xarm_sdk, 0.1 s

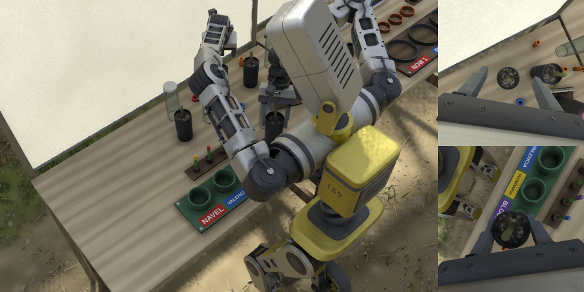R 259 -38 152, -28 33 -90, 77 64 0, 57. L 598 -106 178, 34 -28 -90, -65 -76 -1, 82. Base. Camera -386 707 1261, 49 -39 -78, -65 -76 -3
right.set_servo_cartesian([258.6, -37.7, 152.0, -179.7, -25.5, 129.9])
right.set_gripper_position(444)
left.set_servo_cartesian([597.9, -105.9, 178.3, -179.6, -25.8, -40.5])
left.set_gripper_position(633)
base.move(0.0, 0.0, 0.0)

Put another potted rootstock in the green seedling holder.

right.set_servo_cartesian([259.8, -30.2, 150.0, -180.0, -25.6, 130.0])
right.set_gripper_position(417)
left.set_servo_cartesian([597.7, -106.1, 178.3, -179.6, -25.8, -40.5])
base.move(-0.1, 0.0, 0.0)
